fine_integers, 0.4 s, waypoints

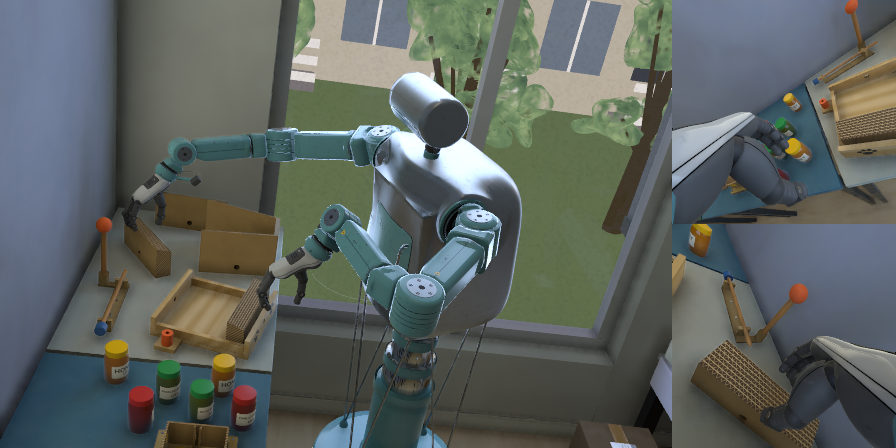R 661 -417 893, 0 0 -100, 96 27 0, 56, tips 15 11 124, 21 82 125, 4 83 125. L 460 138 993, 0 0 -100, -100 0 0, 55, tips 15 -12 124, 21 -82 125, 4 -82 125. Base. Camera 992 1443 1941, -39 -80 -46, -92 36 14
66084,-41669,89348,19026,24983,20,5602,1456,1146,12402,2108,8203,12504,416,8292,12478,45987,13797,99304,22183,-22234,-31,5472,1513,-1207,12427,2097,-8165,12519,411,-8192,12528,0,0,0

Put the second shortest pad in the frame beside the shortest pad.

66044,-41700,86057,19019,24979,14,5613,1470,1111,12405,2104,8223,12504,416,8310,12482,45995,13793,99298,22181,-22234,-32,5508,1529,-1183,12427,2093,-8185,12520,415,-8205,12528,11,-2,-4
